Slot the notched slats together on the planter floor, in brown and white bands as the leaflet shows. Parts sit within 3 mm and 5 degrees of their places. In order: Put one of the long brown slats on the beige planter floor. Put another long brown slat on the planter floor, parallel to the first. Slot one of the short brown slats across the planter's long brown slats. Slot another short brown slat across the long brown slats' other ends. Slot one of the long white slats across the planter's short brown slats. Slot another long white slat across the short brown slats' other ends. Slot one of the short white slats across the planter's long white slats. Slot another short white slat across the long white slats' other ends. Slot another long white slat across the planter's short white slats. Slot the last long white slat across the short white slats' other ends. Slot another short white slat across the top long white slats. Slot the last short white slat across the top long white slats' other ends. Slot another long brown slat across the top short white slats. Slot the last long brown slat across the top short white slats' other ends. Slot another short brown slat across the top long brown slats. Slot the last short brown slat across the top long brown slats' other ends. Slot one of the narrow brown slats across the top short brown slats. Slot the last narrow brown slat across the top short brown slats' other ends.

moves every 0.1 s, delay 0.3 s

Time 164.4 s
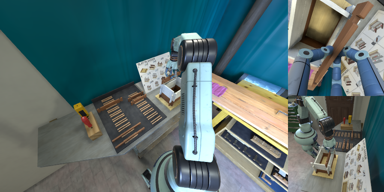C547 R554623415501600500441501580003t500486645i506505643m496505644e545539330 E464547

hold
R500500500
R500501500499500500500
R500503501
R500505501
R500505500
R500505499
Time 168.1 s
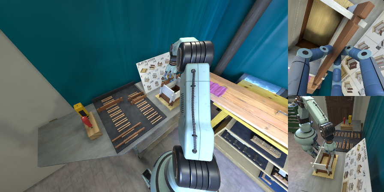C547 R554630415501600499441501580010t500484645i510508644m492508644e545540332 E464547

R482471494
R467481490m498501501
R454492486i501500500
R449500484
R448505484
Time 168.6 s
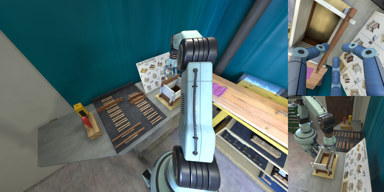C547 R549615413501600500441501580030t500476646i520512646m480511646e541535326 E464547

R448508484
R449511484
R448512484
R449513484
R449514484500499501500
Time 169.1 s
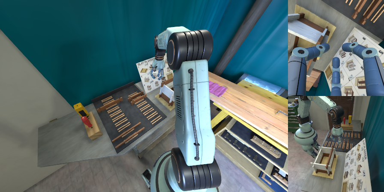C547 R521617404502600500441501581031t500476646i520512646m479512647e530530320 E464547

R450515484
R449516484
R449517484
R449517485
R449517485
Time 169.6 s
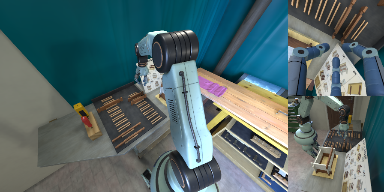C547 R492624394502600500440501580032t500476646i520512646m479512647e519531317 E464547

R450518484
R450518485
R450519485
R450520485500499501500
R450520485
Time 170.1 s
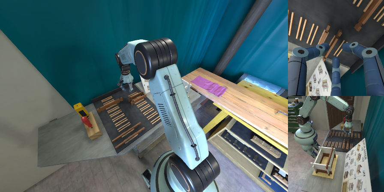C547 R464634385502600500440501580032t500476646i520512646m479512647e506538318 E464547

R452521485
R452522485
R458521487500500502500
R466519489
R481515494
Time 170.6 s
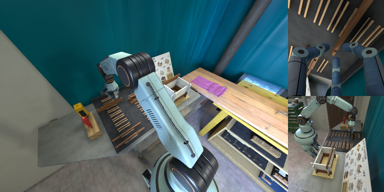C547 R437645376502600500439501579032t500476646i520512646m479512647e491550318 E464547

R492511498
R499506500
hold
hold
R500500500
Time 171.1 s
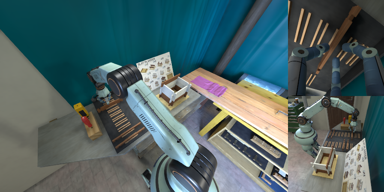C547 R425654372500600500439501580032t500476646i520512646m479512647e485557318 E464547

hold
R500504500
R500510500500500499500
R500517500
R500521500t500504500i497498500m503498500
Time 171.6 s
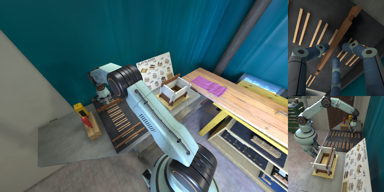C547 R425655372500600500439500580032t500476646i520512646m479512647e485557318 E464547

R500518500t500507498i491495497m510494496
R500513500t500503500i497499500m503498500
Rt500508497i490494495m511494495
R500502500t500498501i502501501m498501501
R500500500t500498502i503502502m497502502
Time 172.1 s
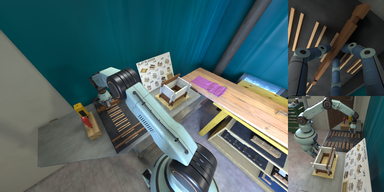C547 R425664372501600500439501580019t500481645i515509645m485509645e483562320 E464547

Rt500496502i501500503m499500503
hold
Ri496498500m504497500
Ri495497500m505497500
Rt500508497i492496496m508495496
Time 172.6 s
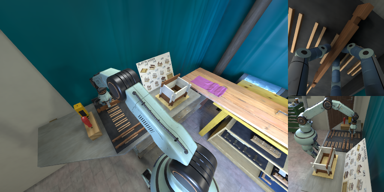C547 R425664372501600500439501580020t500480647i514508647m486508647e483562320 E464547

Rt500520491i479488486m522488485
Rt500504500i500500501m500500501
Rt500507496i492494495m509494494
Rt500518489i479486483m522486482
Rt500526483i471482472m530481471
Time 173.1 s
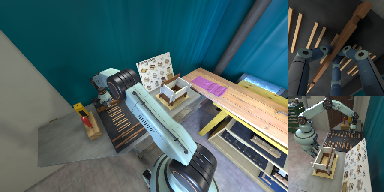C547 R425664372501600500439501580005t500484646i506505644m494505644e483562320 E464547

Rt500524485i472483475m528483474
Rt500525484i471482473m528482473
Rm529482472
Rt500526483i471482471m529481471
hold
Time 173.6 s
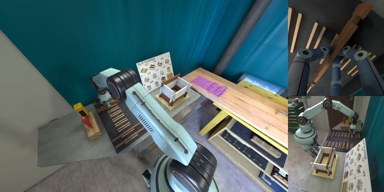C547 R425664372501600500439501580002t500485645i505504644m495504644e483562320 E464547

R500496499
R500490499
R501480500
R501468500
R508460499
R521457497
R534459497
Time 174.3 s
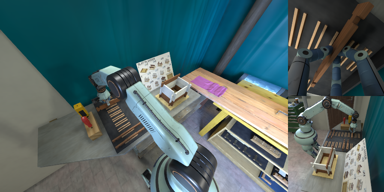C547 R425655372501600500439500580002t500485644i505504644m496504644e484558318 E464547

R542465497
R546470497
R549474498
R551477499
R552478500
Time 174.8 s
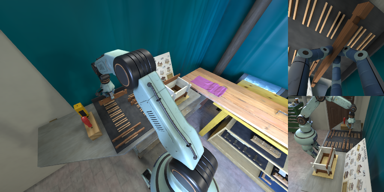C547 R443635371500600500439500580002t500485644i505504644m496504644e499538312 E464547

R553480501
R553482502
R554483503
R554484504
R555485504
